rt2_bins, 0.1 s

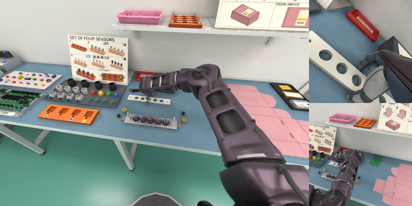R 647 -93 12, 0 0 -100, 93 -37 0, 48, tips 13 8 104, 20 68 105, 5 69 105, -8 36 48, -18 35 43. Base. Head -12 46. Camera 129 -18 516, 68 -14 -72, -21 -98 0

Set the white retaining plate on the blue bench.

0 128 128 129 128 128 128 67 128 130 128 128 130 128 128 129 128 128 128 131 128 128 131 128 128 128 128 128
